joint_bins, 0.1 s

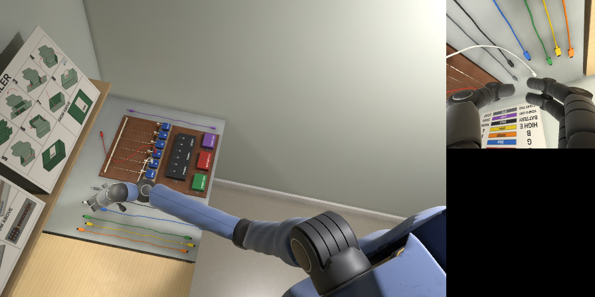R joints -3 21 44 98 -28 -79 -32, 532 -882 117, 22 -47 -85, 93 35 5, 19, tips 0 -21 158, 15 20 161, -15 20 160. Torso joints 933. Base. Camera 505 -137 1557, -32 -45 -83, -90 42 12

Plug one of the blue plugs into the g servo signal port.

140 126 135 117 116 118 117 31 128 128 128 128 128 128 128 128 128 128 128 128 128
